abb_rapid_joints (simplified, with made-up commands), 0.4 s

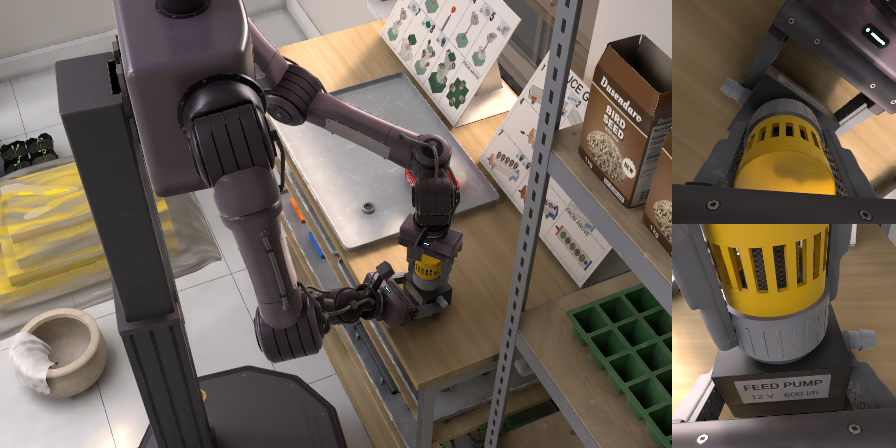R joints 7 24 -82 67 51 -7 -134, 420 -81 27, 89 24 -39, 26 -97 0, 80. L joints 29 -8 -45 55 -62 -73 149, 425 -80 86, 0 0 -100, -71 70 0, 57. Torso joints 929. Base. Camera -3 -1162 1454, 15 67 -73, 97 -26 -3
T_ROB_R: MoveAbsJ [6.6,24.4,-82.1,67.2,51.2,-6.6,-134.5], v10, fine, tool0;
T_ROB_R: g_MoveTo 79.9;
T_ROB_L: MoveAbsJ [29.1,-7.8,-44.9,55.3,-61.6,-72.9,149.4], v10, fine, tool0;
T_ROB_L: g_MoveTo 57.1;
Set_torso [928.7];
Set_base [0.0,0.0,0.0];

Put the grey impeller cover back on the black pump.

T_ROB_R: MoveAbsJ [6.5,24.4,-82.1,67.3,51.4,-6.5,-134.5], v10, fine, tool0;
T_ROB_R: g_MoveTo 66.9;
T_ROB_L: MoveAbsJ [29.2,-7.5,-45.7,54.8,-60.5,-71.9,148.8], v20, fine, tool0;
T_ROB_L: g_MoveTo 44.7;
